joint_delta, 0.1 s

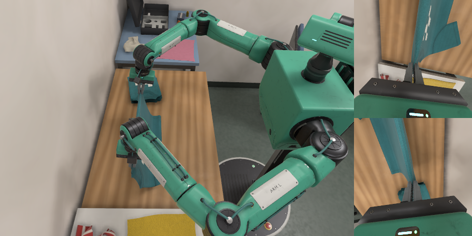R joints 96 36 -97 85 -91 82 -41, 694 -203 198, 13 0 -99, 99 0 13, 3. L joints 87 35 -83 86 81 -90 -41, 689 194 196, 13 0 -99, -99 2 -13, 4. Torso joints 628. Base. Camera 566 645 999, -5 -65 -76, -100 1 5

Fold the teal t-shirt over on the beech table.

R505503503506498501504498 L504503504506499499502497 B500500500
